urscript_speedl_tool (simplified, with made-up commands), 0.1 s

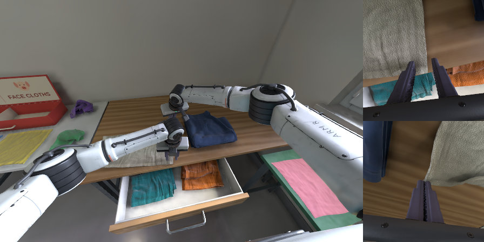R -63 474 542, -20 89 42, -91 -2 -40, 2. L -50 549 335, -8 98 17, 99 7 9, 34. Base. Head -12 42. Camera 1369, 0 67 74, 100 0 0

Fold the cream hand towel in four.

right: speedl(in_tool([0.000, 0.000, 0.000, 0.00, 0.00, 0.00]), a=5)
right: rq_move(254)
left: speedl(in_tool([-0.014, 0.006, 0.023, 0.02, -0.01, -0.01]), a=5)
left: rq_move(193)
set_base([0.000, 0.000, 0.00])
set_head([0.00, 0.00])
